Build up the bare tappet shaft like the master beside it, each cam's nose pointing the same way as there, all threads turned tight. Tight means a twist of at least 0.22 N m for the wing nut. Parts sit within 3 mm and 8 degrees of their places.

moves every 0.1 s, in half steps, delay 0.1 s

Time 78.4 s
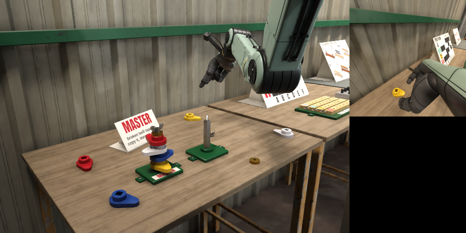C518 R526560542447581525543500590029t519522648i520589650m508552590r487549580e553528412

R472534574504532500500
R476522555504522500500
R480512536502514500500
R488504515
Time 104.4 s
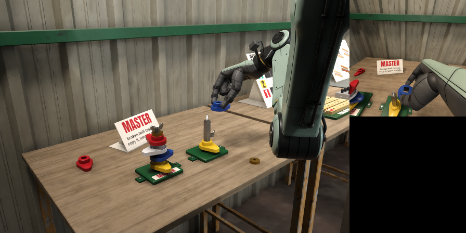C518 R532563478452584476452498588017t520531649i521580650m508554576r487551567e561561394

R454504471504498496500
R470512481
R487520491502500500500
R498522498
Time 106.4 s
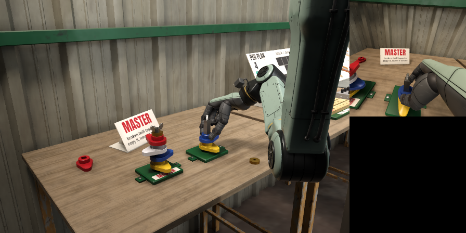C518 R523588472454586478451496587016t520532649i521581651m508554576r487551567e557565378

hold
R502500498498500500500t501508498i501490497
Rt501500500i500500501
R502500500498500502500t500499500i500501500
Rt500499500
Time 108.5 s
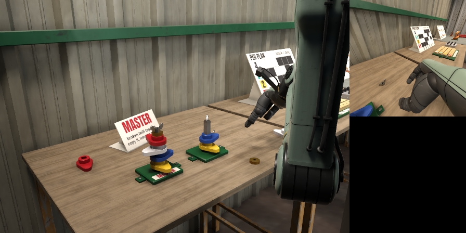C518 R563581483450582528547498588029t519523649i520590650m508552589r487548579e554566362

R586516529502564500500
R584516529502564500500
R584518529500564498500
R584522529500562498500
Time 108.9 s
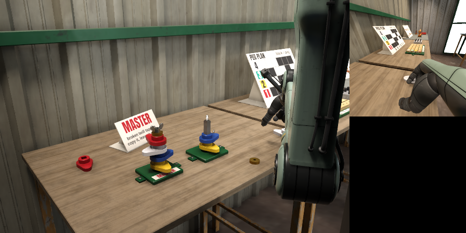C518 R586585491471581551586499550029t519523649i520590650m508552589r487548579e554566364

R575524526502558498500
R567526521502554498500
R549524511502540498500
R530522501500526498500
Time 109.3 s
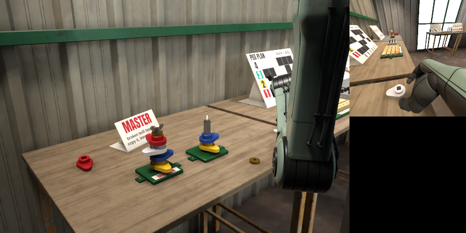C518 R600590496491580559598499517029t519523649i520590650m508552589r487548579e556566370

R514514498500514498500
hold
hold
hold
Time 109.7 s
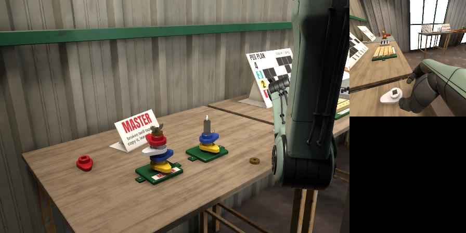C518 R603592495497580560600498509029t519523649i520590650m508552589r487548579e556565372

hold
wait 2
R500506514
R497514530500500502500
R497524543
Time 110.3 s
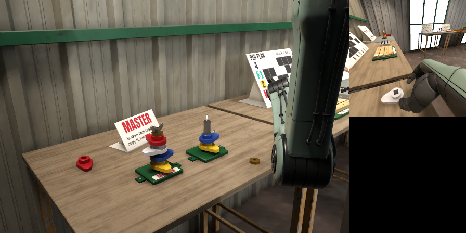C518 R603594499496580560600498509029t519523649i520590650m508552589r487548579e557565375

R497532545t500501500i499499500
R496530533t500502500i500499500
R496524519t501508499i501493499m500500499r500500499
R499512508t500502500i500498500m500500501r500500501
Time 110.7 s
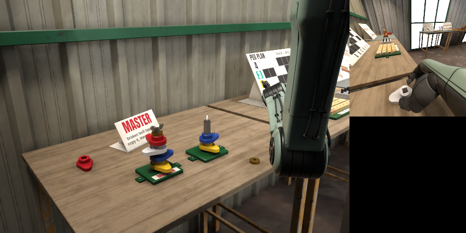C518 R602600506496580560600498509025t520526648i520588650m508552589r487548579e558564382

Rt500505499i500495499m500500499r500500499
Rt499497501i499501501m500500501r500500501
Rt500499501
Rt500502501i500497501
Rt500506500i501494500
Rt500506500i501493500
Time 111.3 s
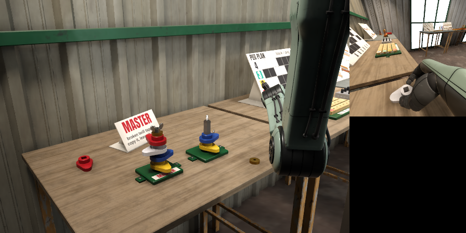C518 R602601507496580560600498509021t520528649i520585650m508552589r487548580e558564382

Rt500506500i501493500
Rt500504499i500495499
Rt500510497i501489497m500500497r500500497
Rt501516495i502484495m500499496r500500496
Rt500511497i501490497m500500496
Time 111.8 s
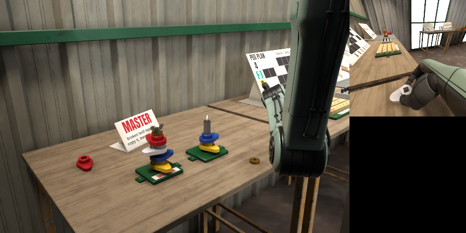C518 R602601506496580560600498509017t520530649i520581650m508552588r487548578e558564382

Rt500509498i501491498m500500496r500500496
Rm500500496
Rm500500496r500500497
Rm500500496r500501497
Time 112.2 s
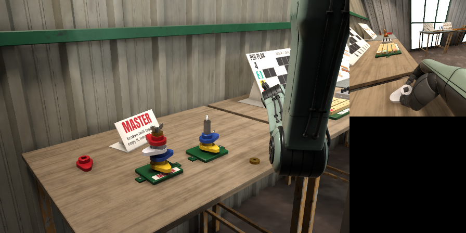C518 R602601507496580560600498509017t520531649i520581650m508552582r487548573e558564382

R498498498m500500496r500501497
R487482495500494500500
R475464491500486500500m500501497r500501497
R455448477500472500500
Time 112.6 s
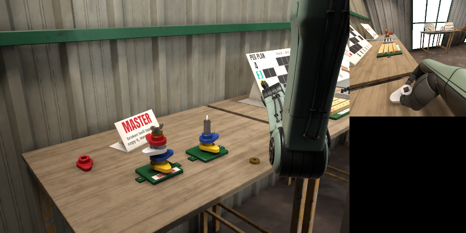C518 R600598506494580560599498512017t519531649i520581650m508552578r487549570e558565381

R438438465500456500500t501510498m500502498r500501498
R427438458500446502500t501511497i502488497r500502499
R420440455500440502500t501514497i502486496
R418444455502438502500t501516496i502484495
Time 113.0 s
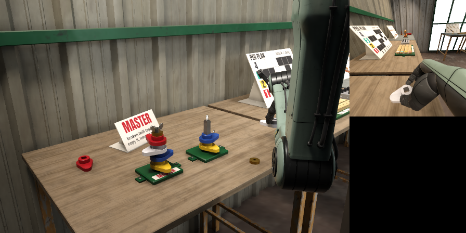C518 R585585497474580554589499545018t520531649i520581650m508554576r487552568e556566371

R418448455502438502500t502519495i503481495
R417450455500436502500
R415452455500432502500
R413454455500432502500
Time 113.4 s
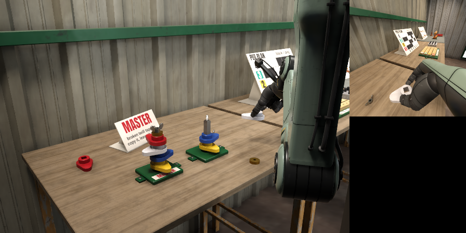C518 R566574486453580536559498581018t520531649i520581650m508554576r487552567e554566364

R411456456500434502500
R409460460500436502500
R412466466498440502500
R427478478498454502500
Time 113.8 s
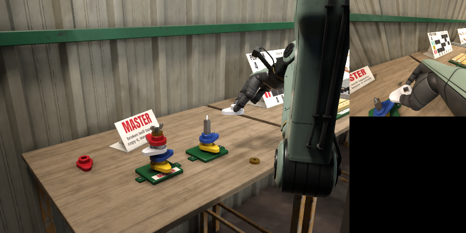C518 R545565475441580510514498599018t520531649i520581650m508554576r487552567e555566367

R446490488498470502500
R471496495498484502500
R490498499
hold
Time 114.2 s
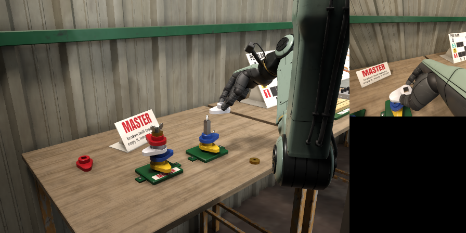C518 R535563472440580498495499600018t520531649i520581650m508554576r487552567e557565373

R500498500500500502500
hold
hold
hold
R482500498502500498500
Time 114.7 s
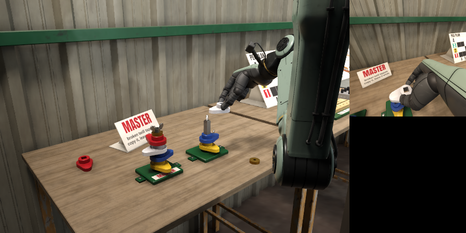C518 R535563472440580498495498600018t520531649i520581650m508554576r487552567e557565373

R462500498502498496500
R447500498501498492500
R445504496503498492500
R461514496504498496500
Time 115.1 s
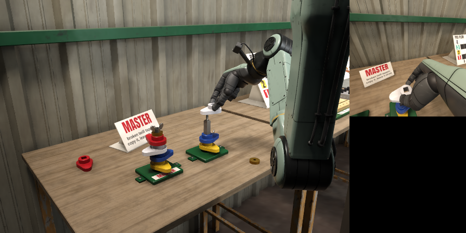C518 R526563472444583498493498600018t520531649i520581650m508554576r487552567e556566372

R484520498
R498522500500500500500
R500524500
R500524500
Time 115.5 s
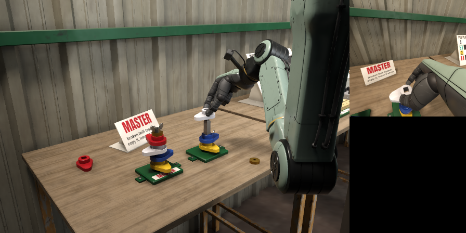C518 R523568472445583498492497600018t520531649i520581650m508554576r487552567e555566368

R500522498
R500512500
hold
hold
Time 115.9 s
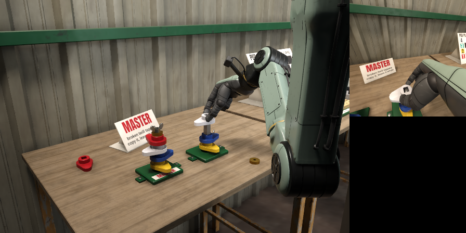C518 R523572472445583498492497600017t520531649i520581650m508554576r487552567e555566366

R500522500
R500544498
R500548500
R500538500
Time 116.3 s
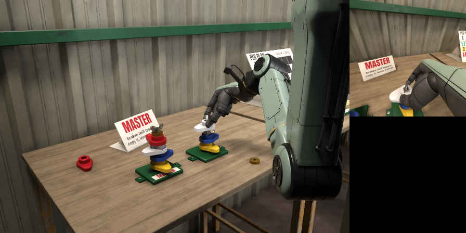C518 R523578472445583498492497600017t520531649i520581650m508554576r487552567e555566364

R500522500
hold
hold
Ri503482495
R500500500500500498500t500512497i502488496m500499503r500499503
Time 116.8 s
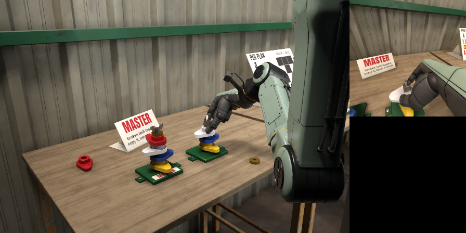C518 R523582472445583498492497600017t521531649i520581650m508554576r487552567e555566362

R498500500500500496500t499501499i500500499m500498509r500497508
Rt499493500i499508500m500499508r500499508
R500498500502500498500t499491500i499509500m500500506r500498508
R500498500502500496500t499491500i499508500r500499505
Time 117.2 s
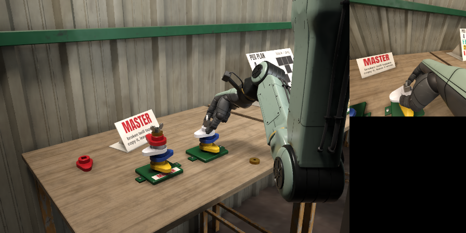C518 R523582472446584498492497600022t520527648i520585650m508552584r487550575e555566362

R500496498t500496500i500503500m500500503
R498490498500498498500t500499500m499500505
R486480500500492498500t500501500i500499500
R470470501500484498500m500500502
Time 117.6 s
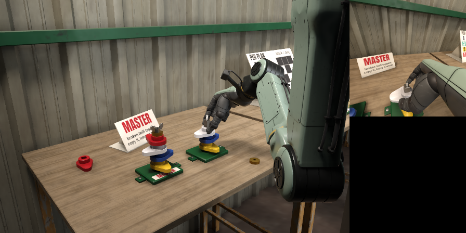C518 R522580471448586498491497600031t519521648i519591650m508552589r487549579e555566362

R442468502500470498500
R416472503500456496500
R398480503502446496500
R388484502502442498500
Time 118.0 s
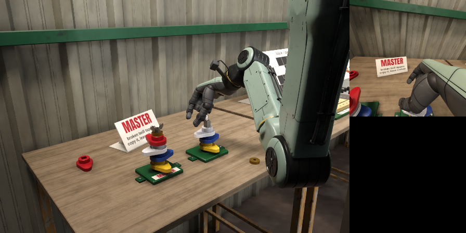C518 R507574471453587485465497594030t519522648i519590650m508552589r487549579e554565374

R383490501502442498500
R383494501502442498500
R383498501502444498500
R383504501502448500500
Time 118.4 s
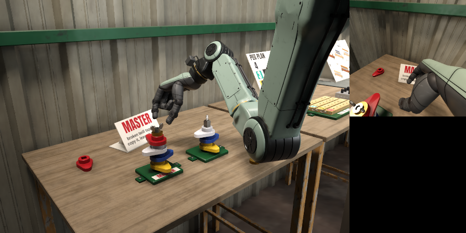C518 R482572470467589468428498569030t519522648i519590650m508552589r487549579e548562394

R383510499502450500500
R385514499504452500500
R393518498504458500500
R401522499504464502500
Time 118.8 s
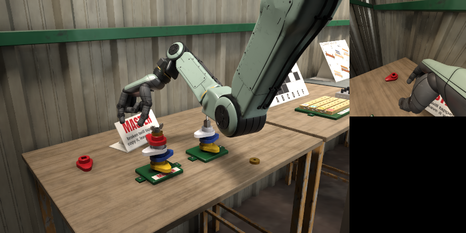C518 R457575470483590459407499536030t519522648i519590650m508552589r487549579e534553411

R411524498504468502500
R419526499502474502500
R425530498502478502500
R436532499504484502500
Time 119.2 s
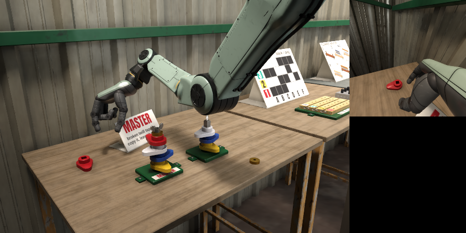C518 R438581469493590457401498513030t519522648i519590650m508552589r487549579e520542421

R444532500504488502500
R450532500502490500500
R456532501502494500500
R464532500
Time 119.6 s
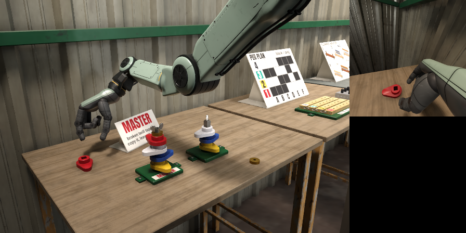C518 R426588468498590457400498502030t519522648i519590650m508552589r487549579e510531428

R476526501502500502500
hold
hold
hold
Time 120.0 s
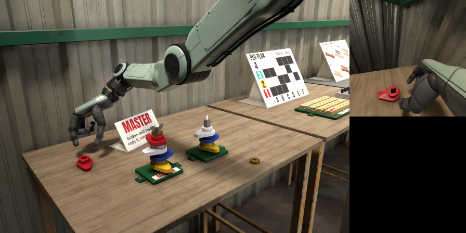C518 R422592468497590457400498501030t519522648i519590650m508552589r487549579e505525430

hold
hold
hold
hold
R500506484
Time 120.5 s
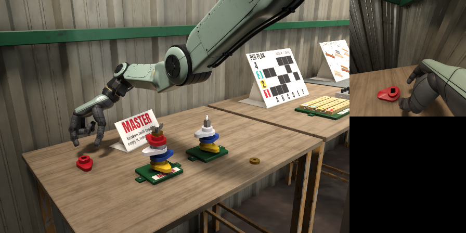C518 R422592468497591458400498502030t519522648i519590650m508552589r487549579e505525430

R500514468
R501526458
R501532458t500501500i500498500
R500534468
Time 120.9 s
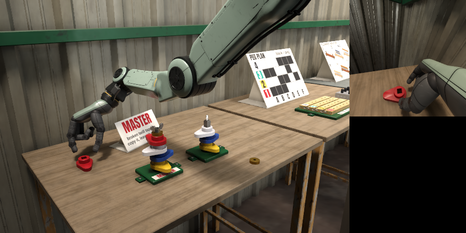C518 R422596461497591458400498502029t519522648i519590650m508552589r487549579e507532425

R500526482t501507499i501493499m500500498r500500499
R501514492t500502500i500498500m499500500r500500501
Rt500503500i500496500r500499500
R500500500t500509499i501491499m500500497r500500497
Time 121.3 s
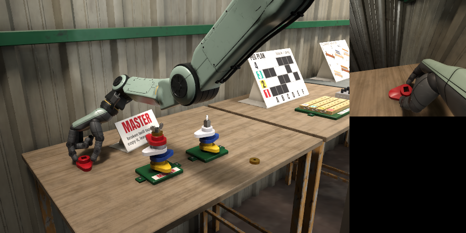C518 R422601458497591458400498502024t520526648i520586650m508552589r487549580e508536421

Rt500499500i500499500m500500501r500500501
Rt500500501r500500501
Rt500501500i500498500m500500502
Rt500509498i501489498m500501497r500500497
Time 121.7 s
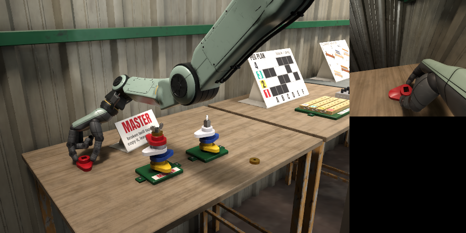C518 R422601458497591458400498502021t520528648i520584650m508552589r487548580e508535421

Rt501516496i502483496m500500496r500500496
Rt501513498i502487497m500500496
Ri502486497m500500496r500500497
Rm500500496r500500497
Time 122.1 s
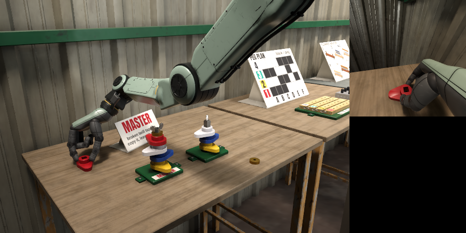C518 R422600458497591458400497502016t520531648i520581650m508552585r487548576e508536421

Rm500500496r500500497
Rm500500496r500501497
Rm500500496r500501497
hold
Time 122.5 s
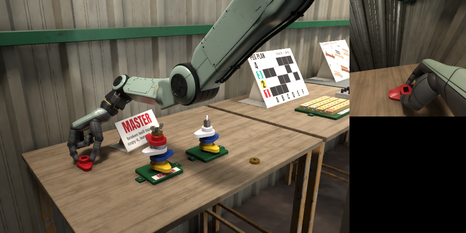C518 R422600458497591458400497502016t520532648i520581650m508552579r487549572e508535421

R500494500m500501498r500501497e500494498
R500480500e500482498
R500466500e500468500
R500456498m500501499r500502499e500462498
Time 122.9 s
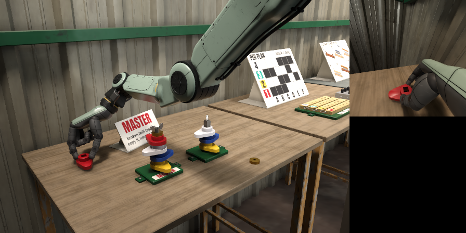C518 R422597458497591458400498502016t520532648i520581650m508553577r487550568e508534421

R500448500e502462498
R500454500t500514497i502484496e502462500
R500460500t501515496e500460500
R500462500t501517496i503481495e500460500
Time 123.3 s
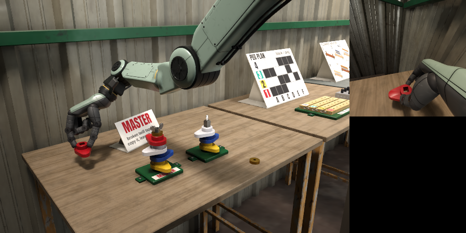C518 R422587458497591458400498502017t520532648i520581650m508554576r487552568e509526421

R500460500e500460500
R502460500e500460500
R502458500e500460500
R500460500e500460500
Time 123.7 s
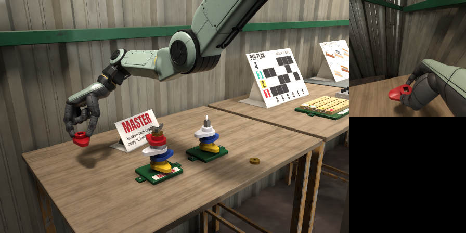C518 R422578458497591458400498502016t520532648i520581650m508554576r487552568e509517421

R500462500e498460500
R500460500e500460500
R500460500e500460500
R500466500e498458502
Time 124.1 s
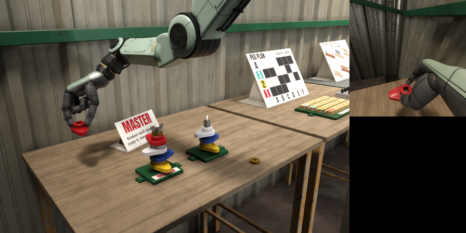C518 R422569458497591458400498502016t520532648i520581650m508554576r487552568e509508421

R500478500e498462502
hold
hold
hold
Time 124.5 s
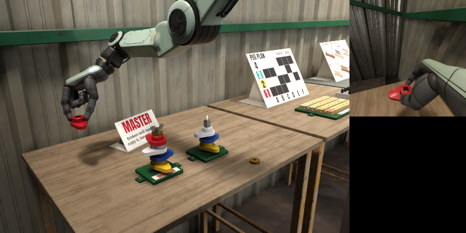C518 R422566458497591458400498502016t520532648i520581650m508554576r487552568e508500421

hold
hold
R514490496500508500500
R528482495500516500500
R540484494500524500500
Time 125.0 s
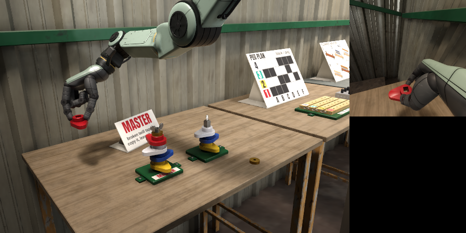C518 R423565457496591458400498504016t520532648i520581650m508554576r487552568e510503419

R544486495500530500500
R548490495500532500500
R552492498500538500500
R558494500498544500500
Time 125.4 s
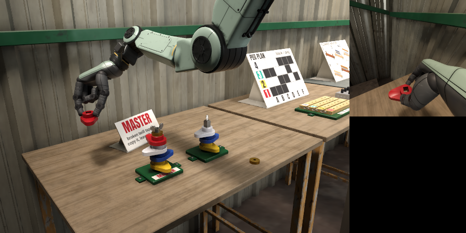C518 R432562457487591461403497526016t520532648i520581650m508554576r487552568e522516408

R564492499498548500500
R572492500500554500500
R576494500500558500500
R576496500500558500500
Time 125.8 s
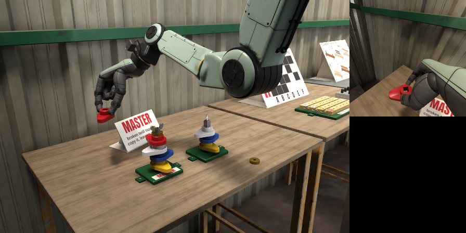C518 R446560457472591468420497560016t520532648i520581650m508554576r487552568e537526391

R576498500500560500500
R576500500500560498500
R574500500500560498500
R575500502500560500500
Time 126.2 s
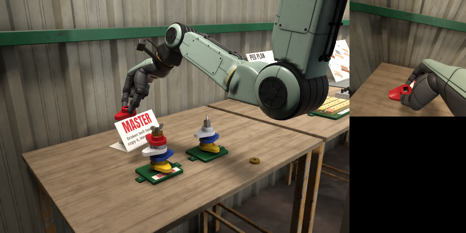C518 R463559458461591484456497590016t520532648i520581650m508554576r487552568e550530373

R573502502500560500500
R570502500500562498500
R570502500500562498500
R570502500500560498500
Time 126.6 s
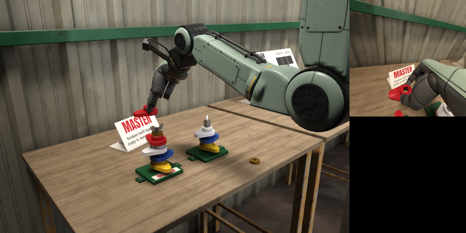C518 R479559459457590503502497600016t520532648i520581650m508554576r487552568e559531361

R570504500500560498500
R569504502500562498500
R567504503500562498500
R566506501498560496500
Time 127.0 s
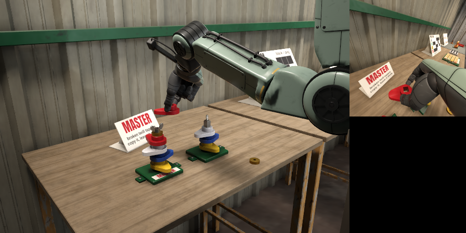C518 R496559460463590523548497588016t520532648i520581650m508554576r487552568e563530357

R566508501498560496500
R564506501500562498500
R562506499500562498500
R558510498498556498500
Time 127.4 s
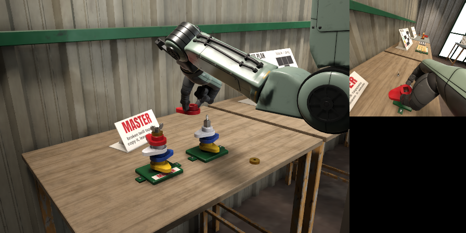C518 R511560460477590537582498557016t520532648i520581650m508554576r487552568e561530359

R550510496498550498500
R535512492498538496500
R519510490498524496500
R507506493498512498500
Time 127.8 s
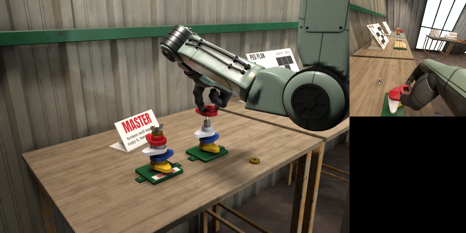C518 R523562460492590543597498523016t520532648i520581650m508554576r487552568e557531363

R502502498
hold
hold
hold
hold
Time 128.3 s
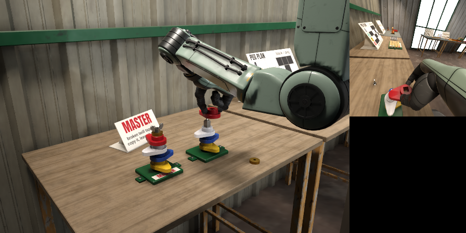C518 R524563459495591542598497518016t520532648i520581650m508554576r487552568e556531364

hold
R496498519
R490498537502500500500
R489502549506502499500
R489506549506500499500
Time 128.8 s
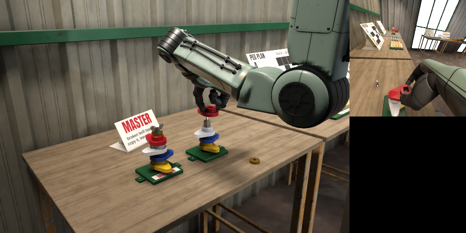C518 R523563464495590543598497518016t520532648i520581650m508554576r487552568e554531367

R492512533
R496518515502500500500
R500522502
R500522500
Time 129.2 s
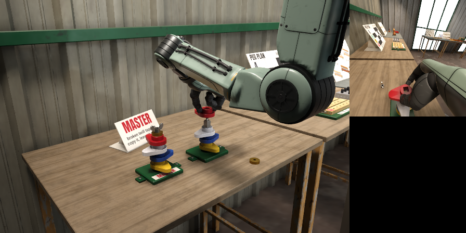C518 R522567471496589545598496518016t520532648i520581650m508554576r487552568e550531371

R500524498
R500522498
R500512500
hold
